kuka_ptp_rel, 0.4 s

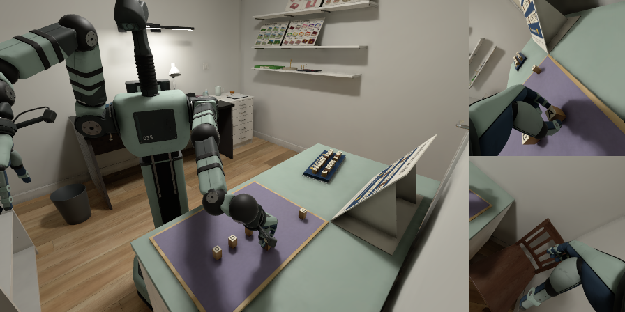R joints 165 -13 -38 115 -39 -18 -2, 483 -293 302, 0 0 -100, 100 0 0, 81, tips 13 -10 103, 18 89 104, 3 90 105, -11 90 102. L joints 92 -17 -16 34 58 -77 75, 579 247 41, 0 0 -100, 46 -89 0, 14, tips 13 -21 104, 13 -58 105, 5 -37 62, -9 -34 55. Torso joints 691. Base. Camera 982 -11 561, -83 32 -45, 37 93 -1

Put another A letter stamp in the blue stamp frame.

L: PTP_REL {A1 -0.49, A2 0.15, A3 -0.30, A4 -0.44, A5 -0.56, A6 -0.08, A7 0.47}
L: GRIP(8.9)
L: SET_thumb({thumb_x 0.1, thumb_y -3.4, thumb_z 0.8})
L: SET_index({index_x 0.0, index_y 2.9, index_z -0.4})
L: SET_middle({middle_x 0.3, middle_y 0.1, middle_z 0.5})
L: SET_ring({ring_x -0.5, ring_y 0.1, ring_z 0.2})
